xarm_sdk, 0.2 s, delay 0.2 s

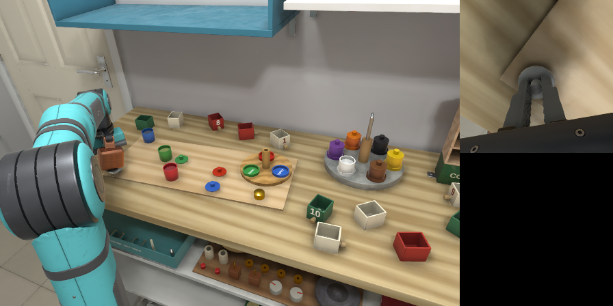R 663 241 30, 0 0 -100, 60 -80 0, 15. Camera -154 -244 641, 82 10 -57, 8 -100 -6
arm.set_servo_cartesian([663.2, 240.7, 30.0, -180.0, 0.1, 36.7])
arm.set_gripper_position(113)

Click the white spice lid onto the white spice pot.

arm.set_servo_cartesian([663.3, 238.4, 42.9, -180.0, 0.2, 36.9])
arm.set_gripper_position(0)
